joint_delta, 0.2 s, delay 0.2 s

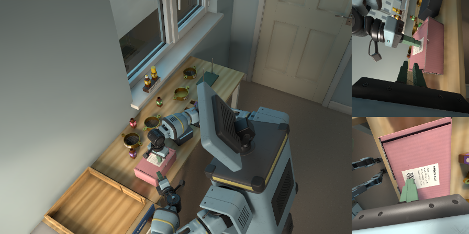R joints 101 3 -87 73 82 -90 -21, 510 35 952, 0 1 -100, 100 0 0, 0. L joints 84 65 -101 138 -26 -42 10, 441 139 995, 79 -56 -24, -25 6 -97, 14. Torso joints 467. Base. Camera -121 750 2362, 38 -55 -75, -85 -52 -6

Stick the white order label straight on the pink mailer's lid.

R500499504500501495500500 L501500500500501500500500 B500500500
